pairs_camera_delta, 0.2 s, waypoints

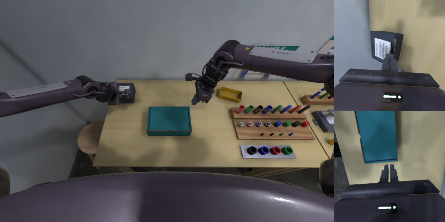R 136 -46 684, -24 51 83, 0 -85 52, 5. L -270 -93 786, -1 -7 100, 2 100 7, 0. Base. Head 0 58. Camera 1529, 0 -52 -85

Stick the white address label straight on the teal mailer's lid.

R: position x=+0 y=+0 z=+0 rotation rx=-0.1 ry=+0.0 rz=+0.0 grip=+3 | L: position x=+0 y=-11 z=-75 rotation rx=+0.1 ry=-0.2 rz=-0.3 grip=-1 | base forward=+0 left=+0 turn_left=+0.0 | head pan=+0.3 tilt=-0.1
